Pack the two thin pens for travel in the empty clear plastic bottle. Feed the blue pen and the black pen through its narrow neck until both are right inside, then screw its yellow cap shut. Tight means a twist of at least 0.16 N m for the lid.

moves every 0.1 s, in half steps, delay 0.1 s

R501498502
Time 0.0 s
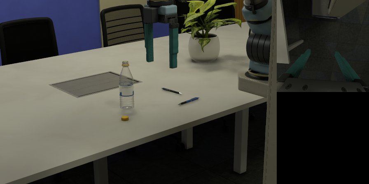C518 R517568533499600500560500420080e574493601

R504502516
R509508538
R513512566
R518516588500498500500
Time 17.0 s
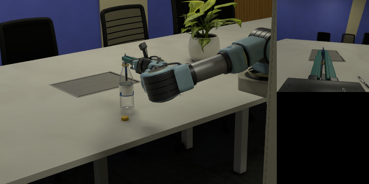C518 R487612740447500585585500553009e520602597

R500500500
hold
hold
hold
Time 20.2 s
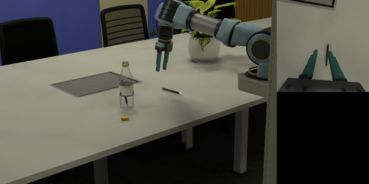C518 R530645798492599509576500565034e542568706

R514566517485496490500
R506546506493498495500
R498522501
hold
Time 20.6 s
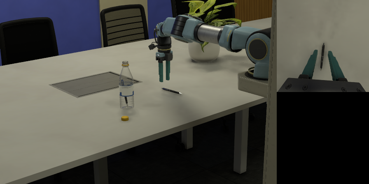C518 R533658801500600500575500566034e550580715

hold
hold
hold
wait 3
R500518500
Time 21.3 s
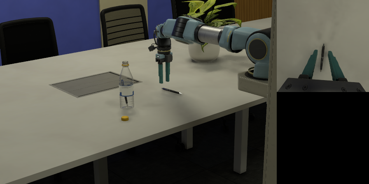C518 R532658802500600500575500566034e550579715

R500538500
R503544501
R504534500
R504522500
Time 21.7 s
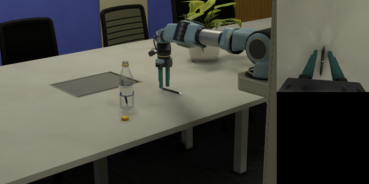C518 R533666802500600500575500567034e552585716

R500510500
hold
hold
R502498499500500500466
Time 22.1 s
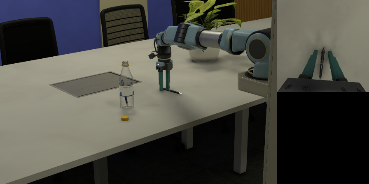C518 R533668802500600500575500567034e552586716

hold
hold
hold
hold
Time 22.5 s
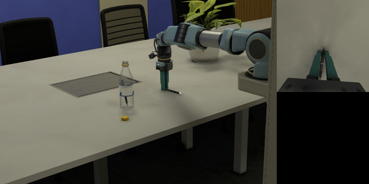C518 R533668802500600500575500567012e552586716

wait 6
R502498499
hold
hold
hold
R499474498501500502500
R497448495504500503500
R488420491512498509500
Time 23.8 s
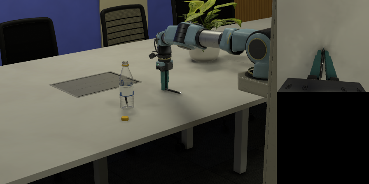C518 R532665802499600501575500567011e549581714

R482406483517494516500
R476400472522492520500
R472404465526492523500
R467406459527492524500
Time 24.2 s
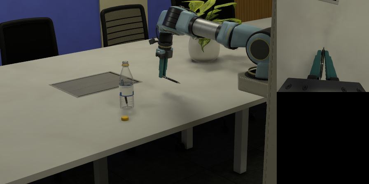C518 R528646797486598514572500570011e536559698

R465408455525492525500
R462410450524492528500
R459410445524492528500
R457410441524492528500e501412418
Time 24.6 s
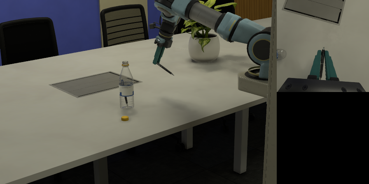C518 R520626787465588531567500574011e534537681

R455412438524492528500
R454416436522492529500
R453420434522492529500
R453422434522492529500
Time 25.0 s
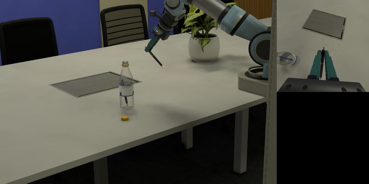C518 R510608774446572543563500578011e536520664

R453426434522492529500
R454430436521490530500
R455436438521490532500
R459442440521490532500
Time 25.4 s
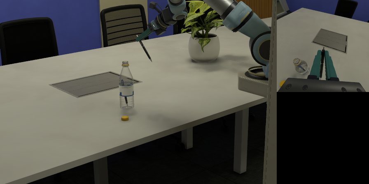C518 R499593760430551549558500582011e539512651

R460448442520492533500
R465454448520492533500
R467462452520490533500
R473472458520490533500
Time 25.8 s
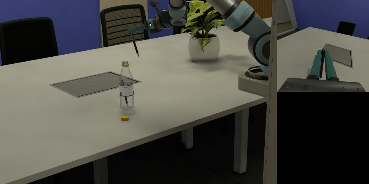C518 R491582748418525551552500585011e537513644

R477480465517492532500
R484492475512494523500
R491502482509496516500
R496506488
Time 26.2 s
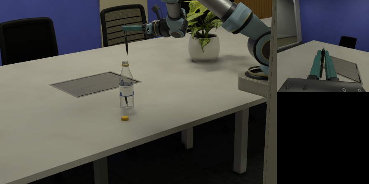C518 R487579741412503548548500588011e532519644

hold
hold
hold
hold
R501498502501500502500
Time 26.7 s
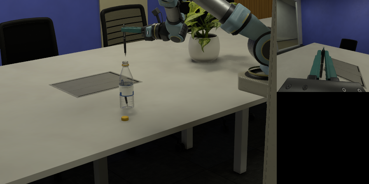C518 R486580740412501547547500588011e532519644

hold
R501500502
hold
hold
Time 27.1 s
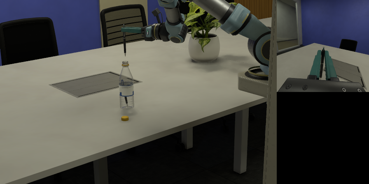C518 R486580741412500547547500588011e531520645

hold
R501514497
R500530496
R501538497
R502542499
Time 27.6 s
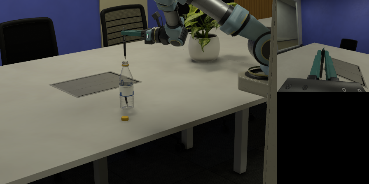C518 R486586740412500547547500588011e529524646

R502556499
R502572499
R502584499
R502584499
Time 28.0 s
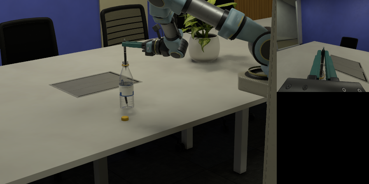C518 R486600740412500547547500588011e522537650

R502568499
R502548499
R502526499
R500512500499500498523
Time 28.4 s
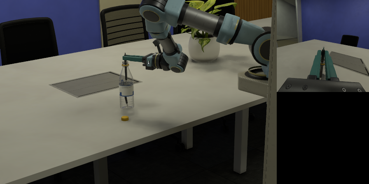C518 R486612740412500547547500588011e518547653

hold
hold
hold
hold
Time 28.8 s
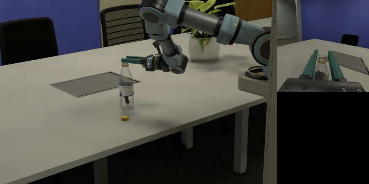C518 R486612740412500547547500588034e518547653

hold
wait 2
R508478494499500498500e512470496
R512458489496498493500e519448485
R512456480491492482500
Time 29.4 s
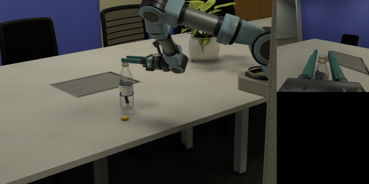C518 R487609739412502547547500588034e520541651

R508468473486488474500
R507482471486488469500
R505496470487488466500
R502506470486488465500
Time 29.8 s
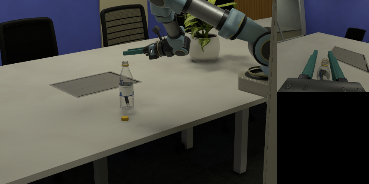C518 R488604733411523539540500592034e526528644

R501514468486488465514
R500524466488488465500
R499530464490488464500
R496536463490488464500
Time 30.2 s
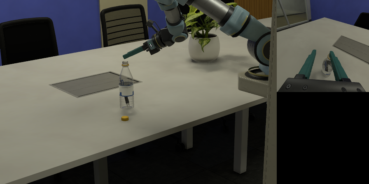C518 R488608726417549528532500595048e530521638

R496542463490488464500
R496548463490488464500
R495550462492488464500
R496554463492488464500
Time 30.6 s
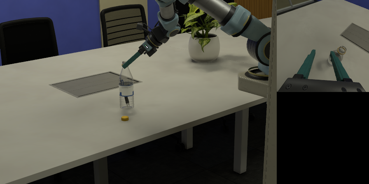C518 R487618719431571516523500597048e530522634

R496558463493488465500
R495558466494488464500
R496560468496488463500
R497560470496488463500
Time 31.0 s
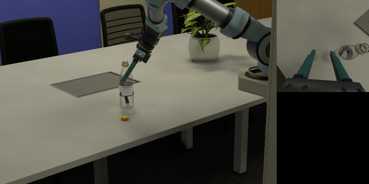C518 R486631711452587507514500599048e525529630

R497560470496488463500
R499558473496488463500
R501558477496488463500e469570485
R501558481499488464500
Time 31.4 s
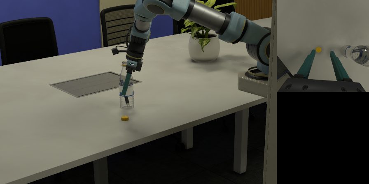C518 R486644705477597501505500600048e519541627

R502558483501488468500
R502552487499492478500
R502544492500496487500
R501524497
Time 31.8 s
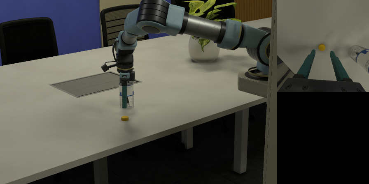C518 R486656702498600500498500600048e515554626

hold
R501498502
hold
R500502500
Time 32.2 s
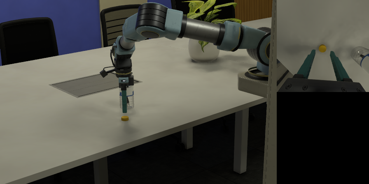C518 R486658702499600500498500600048e514555626

R502518499500498500500
R502538499499498498500
R502544499
R501538497
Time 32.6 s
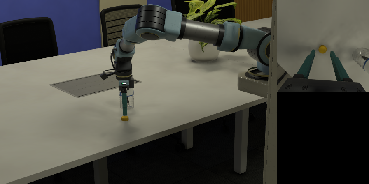C518 R486664702500600500497500600048e513559627

R500522500
R500510500
hold
hold
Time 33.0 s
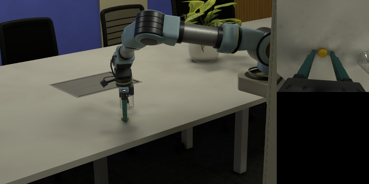C518 R486668702500600500497500600048e513561628

R502498499500500500460
R502498499500500500460
R502498499500500500460
R500498500498500501467
